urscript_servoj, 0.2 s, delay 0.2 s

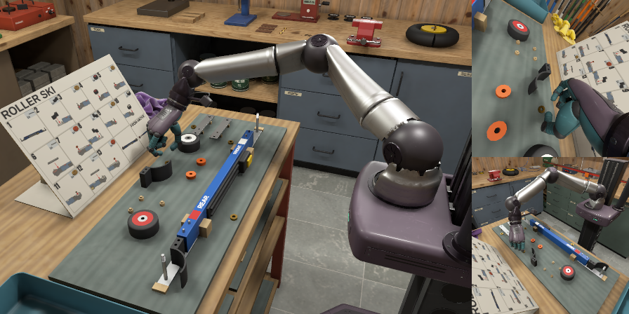R joints 44 74 67 62 -31 56 -62, 680 -59 49, 0 0 -100, 50 87 0, 14, tips 17 26 107, 17 68 108, 6 43 75, -10 40 66, -21 39 60. Torso joints 680. Base. Camera 176 784 676, 27 -79 -55, -94 -33 1
servoj([0.7762, 1.2930, 1.1624, 1.0887, -0.5487, 0.9781, -1.0782])
rq_move(217)
set_thumb([0.017, 0.026, 0.107])
set_index([0.017, 0.068, 0.108])
set_middle([0.006, 0.043, 0.075])
set_ring([-0.010, 0.040, 0.066])
set_little([-0.021, 0.039, 0.060])
set_torso([0.680])
set_base([0.000, 0.000, 0.0000])

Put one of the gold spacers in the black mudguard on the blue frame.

servoj([0.7735, 1.3176, 1.1463, 1.0923, -0.5565, 0.9496, -1.0909])
set_ring([-0.010, 0.041, 0.065])
set_base([0.000, 0.000, 0.0001])
